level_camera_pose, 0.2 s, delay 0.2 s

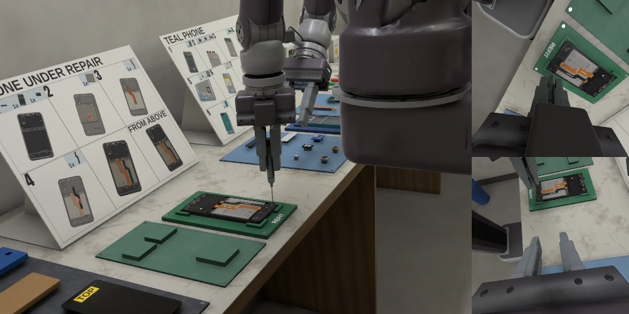R 84 310 1053, -33 75 -58, -88 -1 48, 32. L 27 336 894, 0 100 0, -99 0 11, 12. Base. Camera 428, -3 34 94, 100 9 0
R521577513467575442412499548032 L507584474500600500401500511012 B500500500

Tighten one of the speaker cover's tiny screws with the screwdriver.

L506584474500600500401500510000
